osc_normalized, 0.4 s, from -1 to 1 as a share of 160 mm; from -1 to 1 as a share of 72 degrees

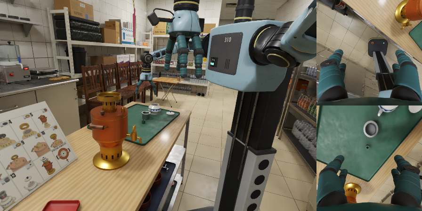R 327 -498 231, 0 1 -100, -99 16 0, 110, tips 19 -63 131, 19 63 131, -19 63 131, -19 -63 131. L 361 195 465, 0 0 -100, 0 -100 0, 112, tips 19 66 131, 19 -66 131, -19 -66 131, -19 66 131. Base. Camera 532 629 510, -24 -92 -31, -97 24 5

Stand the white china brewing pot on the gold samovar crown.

[-0.269, -0.458, -0.239, -0.001, 0.002, -0.147, -0.98, 0.000, 0.000, 0.000, 0.000, 0.000, 0.000, 0.000, 0.000, 0.000, 0.000, 0.000, 0.000, 0.000, -0.002, 0.000, 0.000, 0.000, 0.000, -1.00, 0.000, 0.000, 0.000, 0.000, 0.000, 0.000, 0.000, 0.000, 0.000, 0.000, 0.000, 0.000, 0.000, 0.000, 0.000]
